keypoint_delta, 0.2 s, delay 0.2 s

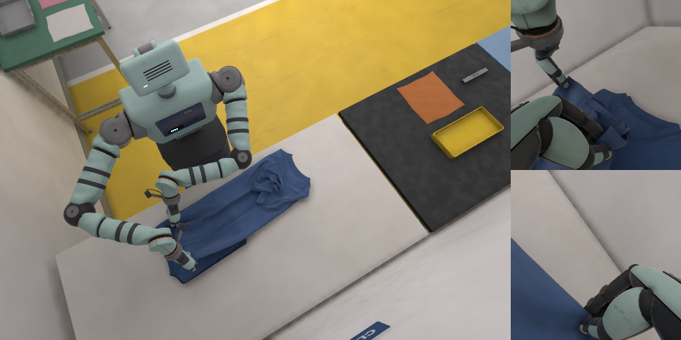R -267 1093 47, 0 100 0, 67 -1 -74, 0, tips 11 29 105, 18 41 105, 4 42 107. L -366 1095 203, -30 94 -15, -44 0 90, 2, tips 13 -32 104, 17 -47 105, 3 -46 105. Base. Camera 2051, -2 93 36, 100 3 0

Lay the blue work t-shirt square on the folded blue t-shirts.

R478543485500501500500501500t506532485i498480489m501485491 L479543486502499495498499503t504470484i499520490m500509495 B500500500
